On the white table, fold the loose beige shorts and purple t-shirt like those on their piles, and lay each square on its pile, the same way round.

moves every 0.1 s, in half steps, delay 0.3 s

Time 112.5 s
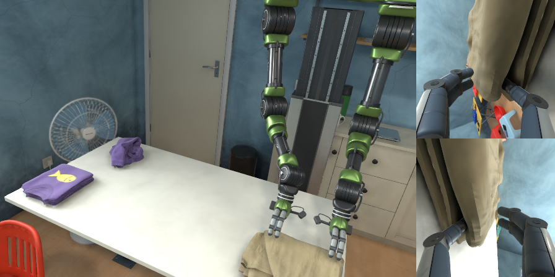C525 R573684450462541417483409463051t500465645i512534646m488534646e583606567 L618684430462541417517591537052t500534645i512466646m488466646e673611540

R503494510506500498500t500497501 L503494510506500498500
R505494514506500498500t500499501 L505494512t500501500
R507494518506500498500t500501500 L507494518506500498500
R509494519t500502500 L510494521506500498500t500499500
R510494523506500498500t500504500 L510496525506500498500t500497500
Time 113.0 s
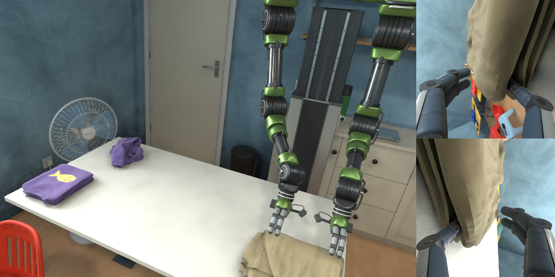C525 R573683451462544418481410460060t500458646i512535646m488535647e583607568 L618683431463544418519590540057t500539645i512465646m488465646e673611541

R512496527t500505500 L510496527506500498500
R512496529506500498500 L512498527t500497500
R514498531506500498500t500503500 L512498531504500498500
R514498533506500498500 L515498535506500498500
R517498537506500498500 L517496537506500498500
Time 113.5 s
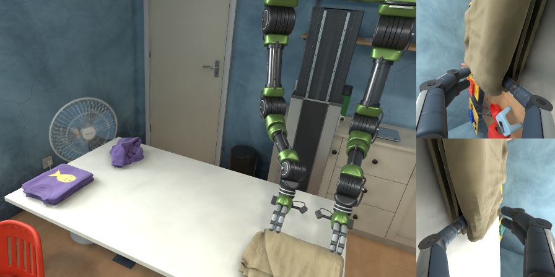C525 R575683455463548420480412457056t500462646i512535646m488535647e583608573 L620682435464548420520588544055t500537645i512465646m488465646e675611544

R517498539504500498500 L517498539506500498500
R517498541504500498500 L517498539506500498500
R517496539506500498500 L517496537506500498500
R515494537510500495500 L517494537508500495500
R514486533512500495500 L514488533510500495500
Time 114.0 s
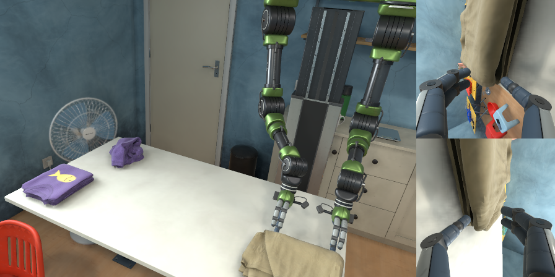C525 R578683462464552422478414453054t500464646i512535646m488535647e582609579 L623682441464552422522586547054t500536645i512465646m488465646e678612550

R514482531512500495500 L514482533512500493500
R514476529512500495500 L512476529512500495500
R512474527510500495500 L512474529512500495500
R508480522508500495500 L508480522
hold
